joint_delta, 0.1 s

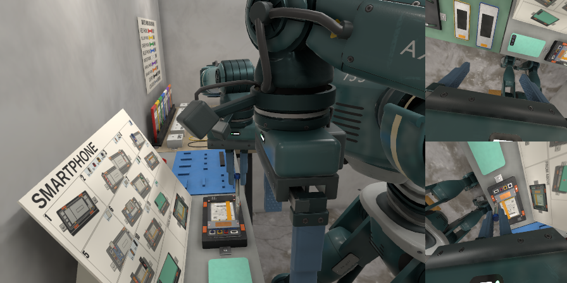R joints 89 12 -80 112 -87 100 -160, 324 21 962, 1 0 -100, 99 -17 1, 13. L joints 141 79 -113 129 114 -105 51, 300 315 1051, 0 0 -100, 0 -100 0, 110. Torso joints 344. Base. Camera 368 562 1248, 1 -94 -35, -100 1 -5

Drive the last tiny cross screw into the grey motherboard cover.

R501503493501501495768487 L500499500499500500500500 B500500500
